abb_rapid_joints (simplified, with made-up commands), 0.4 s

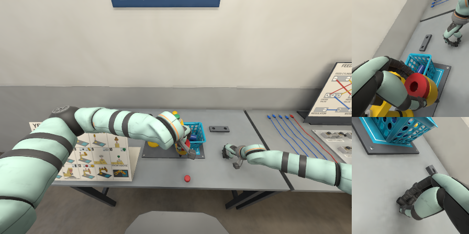R joints 42 69 -72 107 40 -39 65, 445 -271 14, 0 0 -100, 94 35 0, 7, tips 12 28 104, 20 48 106, 6 48 105. L joints 78 36 -67 127 82 -107 111, 375 -20 236, 0 1 -100, -89 45 1, 46, tips 13 -10 104, 20 -69 105, 6 -69 105. Torso joints 300. Base. Head 2 40. Camera 114 2 633, 72 2 -70, 3 -100 0
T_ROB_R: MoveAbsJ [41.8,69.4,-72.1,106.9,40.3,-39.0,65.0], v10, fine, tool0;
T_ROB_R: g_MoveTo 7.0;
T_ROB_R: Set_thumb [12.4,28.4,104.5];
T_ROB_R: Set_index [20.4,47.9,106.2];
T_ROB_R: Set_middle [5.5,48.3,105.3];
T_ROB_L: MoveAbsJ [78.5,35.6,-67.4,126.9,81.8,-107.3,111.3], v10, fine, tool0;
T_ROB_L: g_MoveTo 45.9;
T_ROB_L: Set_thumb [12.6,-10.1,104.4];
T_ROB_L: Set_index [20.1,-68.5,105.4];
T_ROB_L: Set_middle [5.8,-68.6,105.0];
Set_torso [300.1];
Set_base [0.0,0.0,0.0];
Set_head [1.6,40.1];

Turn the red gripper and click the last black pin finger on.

T_ROB_R: MoveAbsJ [44.1,72.5,-71.9,110.7,44.2,-41.1,64.8], v80, fine, tool0;
T_ROB_R: g_MoveTo 0.0;
T_ROB_R: Set_thumb [14.4,43.2,99.6];
T_ROB_R: Set_index [18.3,38.2,102.3];
T_ROB_R: Set_middle [4.6,40.4,101.4];
T_ROB_L: MoveAbsJ [78.4,35.6,-67.4,126.9,81.8,-107.2,111.3], v10, fine, tool0;
T_ROB_L: g_MoveTo 30.5;
T_ROB_L: Set_thumb [14.6,-37.1,98.4];
T_ROB_L: Set_index [18.9,-56.4,103.7];
T_ROB_L: Set_middle [5.4,-52.8,101.0];
